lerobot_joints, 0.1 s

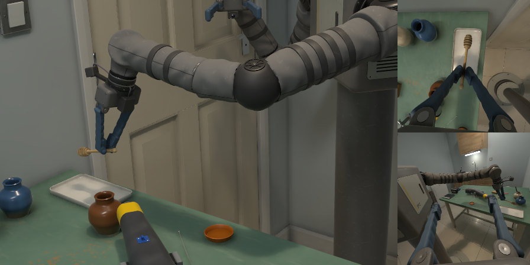R joints -1 32 41 138 -85 104 -63, 299 -227 373, 21 98 -7, 98 -21 0, 124. L joints 76 22 -73 77 -144 97 -33, 687 78 139, 30 -14 -94, -80 -58 -17, 7. Camera 679 1537 700, -14 -93 -35, -98 17 -5
{"right_j1.pos": -0.8, "right_j2.pos": 31.8, "right_j3.pos": 41.3, "right_j4.pos": 138.2, "right_j5.pos": -84.9, "right_j6.pos": 104.4, "right_j7.pos": -62.7, "right_grip.pos": 100, "left_j1.pos": 75.6, "left_j2.pos": 22.1, "left_j3.pos": -72.9, "left_j4.pos": 76.5, "left_j5.pos": -143.9, "left_j6.pos": 96.7, "left_j7.pos": -33.3, "left_grip.pos": 6}

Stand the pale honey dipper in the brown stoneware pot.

{"right_j1.pos": -0.8, "right_j2.pos": 31.7, "right_j3.pos": 41.4, "right_j4.pos": 138.2, "right_j5.pos": -84.9, "right_j6.pos": 104.4, "right_j7.pos": -62.7, "right_grip.pos": 100, "left_j1.pos": 84.0, "left_j2.pos": 19.3, "left_j3.pos": -81.1, "left_j4.pos": 73.5, "left_j5.pos": -142.7, "left_j6.pos": 105.8, "left_j7.pos": -43.2, "left_grip.pos": 0}
